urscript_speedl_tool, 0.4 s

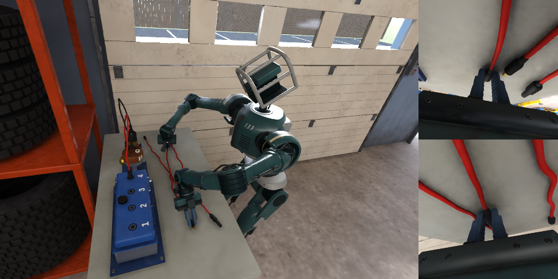R -202 824 1174, -7 85 53, -99 0 -13, 14. L -7 824 608, 25 85 -47, 89 0 46, 14. Base. Camera 839, 4 54 84, 100 -8 0

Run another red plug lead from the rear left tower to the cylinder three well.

speedl(in_tool([-0.015, 0.000, -0.028, -0.01, 0.13, 0.07]), a=5) # right
rq_move(254) # right
speedl(in_tool([-0.008, 0.000, -0.015, 0.00, 0.11, -0.06]), a=5) # left
rq_move(255) # left
set_base([0.000, 0.000, 0.000])
